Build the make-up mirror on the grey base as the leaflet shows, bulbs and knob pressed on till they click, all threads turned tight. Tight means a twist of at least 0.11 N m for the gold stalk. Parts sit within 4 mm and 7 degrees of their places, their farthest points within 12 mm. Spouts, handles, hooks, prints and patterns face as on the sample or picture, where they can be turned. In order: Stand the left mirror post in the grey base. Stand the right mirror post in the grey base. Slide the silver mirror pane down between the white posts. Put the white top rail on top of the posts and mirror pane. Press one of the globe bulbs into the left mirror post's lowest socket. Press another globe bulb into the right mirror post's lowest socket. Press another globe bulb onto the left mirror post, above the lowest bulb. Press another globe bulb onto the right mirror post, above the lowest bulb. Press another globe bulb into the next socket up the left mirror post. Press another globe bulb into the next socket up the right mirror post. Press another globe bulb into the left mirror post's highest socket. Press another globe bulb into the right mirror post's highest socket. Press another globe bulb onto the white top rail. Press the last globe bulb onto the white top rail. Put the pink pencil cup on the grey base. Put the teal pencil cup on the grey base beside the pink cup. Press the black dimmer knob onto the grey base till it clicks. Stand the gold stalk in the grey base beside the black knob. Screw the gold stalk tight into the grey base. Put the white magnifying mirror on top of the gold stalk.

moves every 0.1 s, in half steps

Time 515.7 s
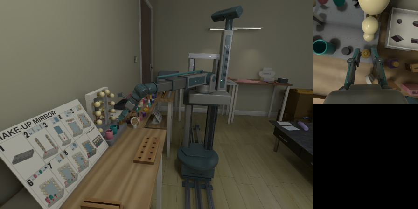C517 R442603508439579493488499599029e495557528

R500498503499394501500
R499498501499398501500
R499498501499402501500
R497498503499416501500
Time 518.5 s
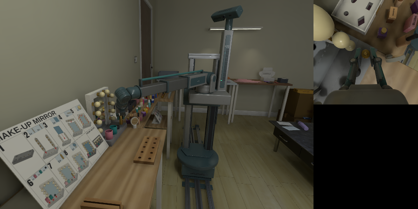C517 R441602507483579559596499529021e469557491

R500502503501550501500
R500502503501526501500
hold
hold
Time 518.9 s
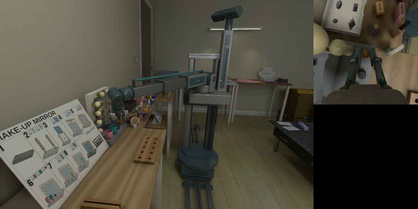C517 R441602507496579561600499507021e462557489

hold
R500502503500500500510
R500502503500500500508
hold
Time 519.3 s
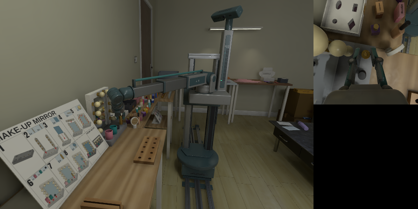C517 R441603508496579561600499507029e461557490

hold
R500500500501496501500
R500500500500482500500
R501500499500460500500
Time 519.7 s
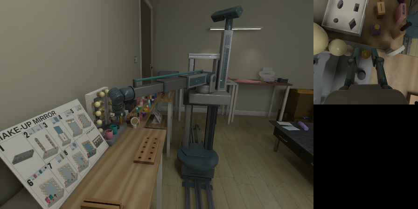C517 R441603508493579561599499513029e463558490

R501500499500426500500
R503498500499400501500
R501498501499382501500
R501498501500374500500
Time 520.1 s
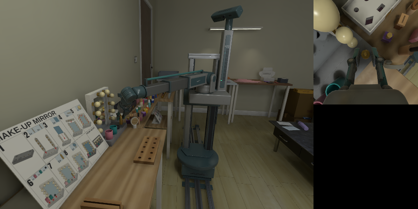C517 R441603508461579547577500564029e479557497

R501498501501370501500
R501500501501370501500
R501498501499372501500
R501498501499376501500
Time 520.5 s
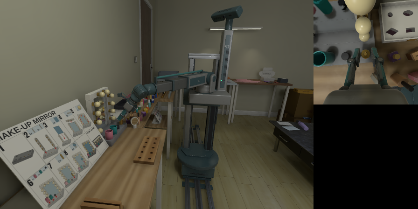C517 R442603508440579508511499599029e493557517

R501498501499384501500
R501498501499392501500
R499500501499398501500
R497500503497400500500
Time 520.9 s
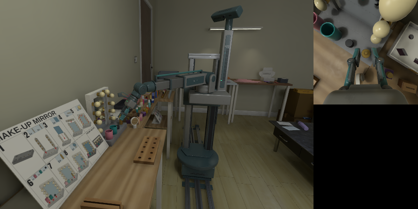C517 R442603508447579470450499587029e493557538

R497498503499402501500
R499498501499416501500
R500498500499434501471
R500498500499460501500
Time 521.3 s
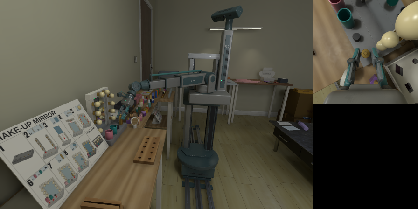C517 R442602508466579448416500555029e483557550

R500500500
R500500500
hold
hold
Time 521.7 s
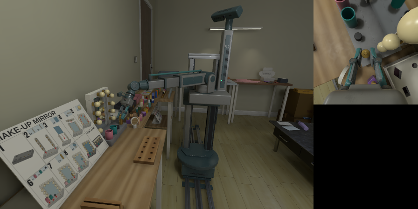C517 R441602508468578447414500551021e481557551

R500500500501502499500
R500502500501516499500
R501502499501534499500
R501502499500560500500
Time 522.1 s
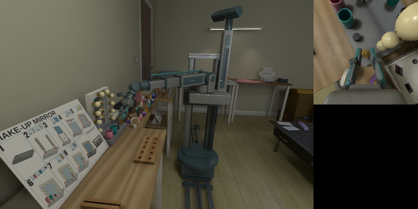C517 R442602508462579451420500561020e483557550

R501502499500580500500
R501502499500592500500
R500502497500596500500
R500502497499598499500
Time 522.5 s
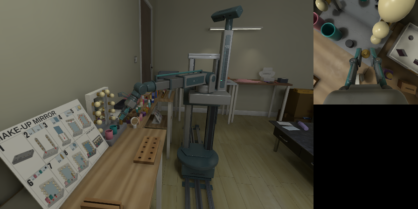C517 R442602508443579477462499592020e493557539

R499502499499606499500
R499502499499614499500
R499502499500622500500
R497502500500628500500
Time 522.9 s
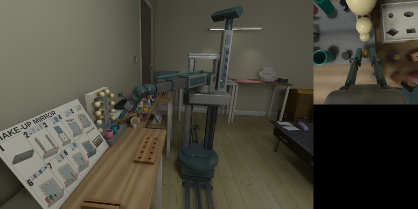C517 R442602508441579517527499596020e494557518

R497502500500630500500
R497502500500630500500
R497502500500630500500
R499502501500626500500
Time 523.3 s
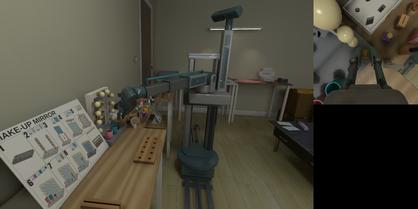C517 R441602507469579553586499551020e479557497

R499502501500606500500
R499502501500580500510
R500502503500548500508
hold
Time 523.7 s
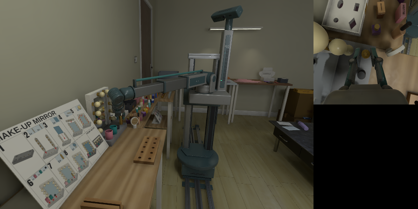C517 R441603507495579561600499508029e463557490

hold
R500500500500500500500
R499500499500488500500
R499500499500470500500
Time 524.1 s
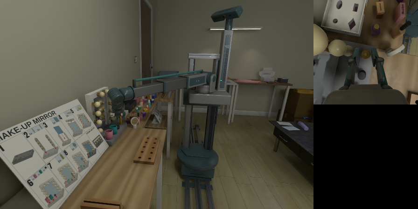C517 R441603507494579561599499510029e462557490

R500500500500438500500
R501498501500408500500
R503498503500386500500
R504498502500376500500
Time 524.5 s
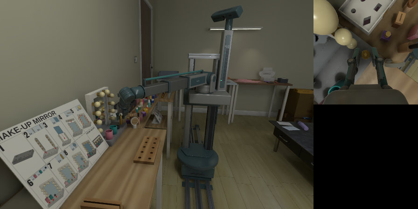C517 R441603508464579550581499559029e476557495

R503498500499372501500
R501500499499370501500
R501500501499372501500
R501498501499374501500
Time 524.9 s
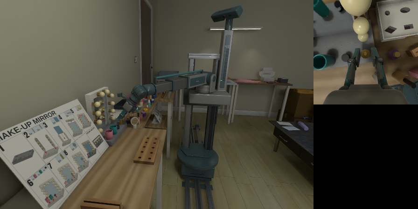C517 R442603508440579512518499598029e493557515

R501498501499382501500
R499498501499390501500
R499498501499396501500
R497498503499398501500
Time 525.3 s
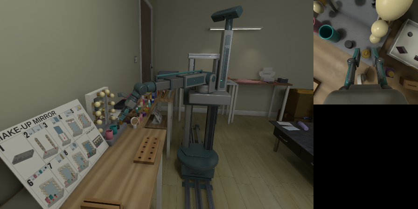C517 R442603508446579473455500589029e493557536

R499498501499400501500
R499498501499410501500
R499500501499426501471
R500500500499450501500
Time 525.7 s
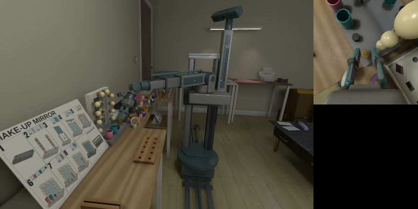C517 R441603508465579450418500557028e484557549

hold
R500500500500490500500
hold
hold
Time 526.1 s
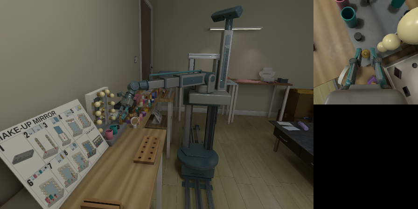C517 R441602508469579447414500551021e481557551

hold
R500500500500510500500
R501500499500526500500
R501500499500550500500
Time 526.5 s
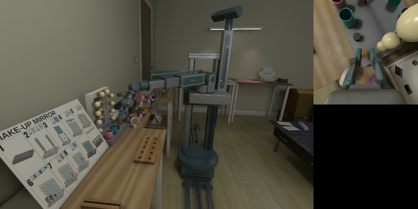C517 R441602508464579450418500558020e482557550

R501500499500572500500
R501500499500588500500
R501502499500596500500
R500502497499598499500
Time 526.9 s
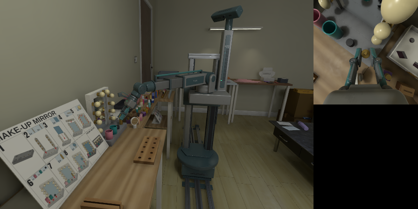C517 R442602508444579474457499590020e492557540

R499502499499602499500
R499502499499610499500
R499502499500620500500
R499502499500626500500
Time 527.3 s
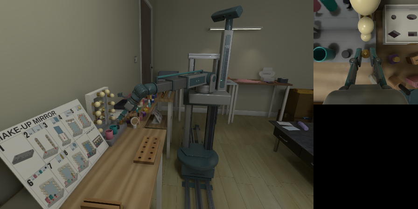C517 R442602508440579513521499598020e494557520

R497502500499628501500
R497502500499630501500
R497502500499630501500
R499502501500628500500
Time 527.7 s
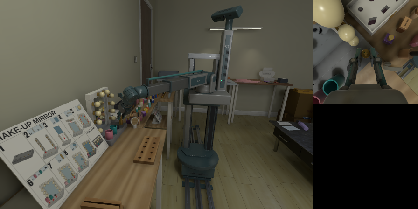C517 R441602507466579551582499557020e481557498

R499502501501614501500
R499502501501590501500
R500502503501560501500
R500502503500532500500
